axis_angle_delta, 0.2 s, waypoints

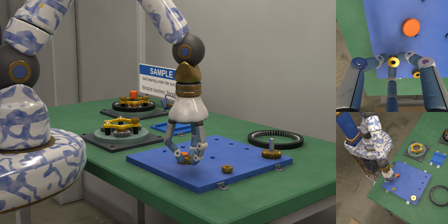R 378 -220 873, 0 -1 -100, 84 -55 1, 21, tips 0 -16 146, 18 10 146, -16 10 146. Base. Camera -350 -1003 1223, 63 74 -22, 76 -65 0

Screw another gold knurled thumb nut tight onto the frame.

position: 0.9 3.6 2.1; rotation: 0.00 0.00 1.00 20.0; gripper: 0.6; thumb: 0.0 0.9 -0.4; index: -1.2 -0.8 -0.6; middle: 1.0 -0.6 -0.5
base: 0.0 0.0 0.0
